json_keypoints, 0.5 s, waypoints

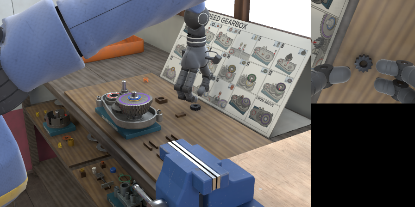R 782 -211 53, 0 0 -100, -100 0 0, 34, tips 0 -29 159, 15 28 160, -15 28 160. Base. Camera -299 -922 597, 71 58 -40, 62 -78 -2
{"arm": {"points": [781.9, -210.7, 172.6, 808.9, -210.8, 52.6, 754.5, -210.7, 52.6], "thumb": [0.0, -29.2, 158.9], "index": [15.2, 27.7, 160.4], "middle": [-15.2, 27.6, 160.4]}, "base": [0.0, 0.0, 0.000]}

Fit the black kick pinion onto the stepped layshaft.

{"arm": {"points": [781.3, -211.9, 140.4, 802.2, -211.9, 20.3, 759.7, -211.9, 20.4], "thumb": [0.0, -22.2, 156.0], "index": [15.2, 21.9, 158.5], "middle": [-15.2, 21.9, 158.5]}, "base": [-0.1, 0.0, 0.000]}
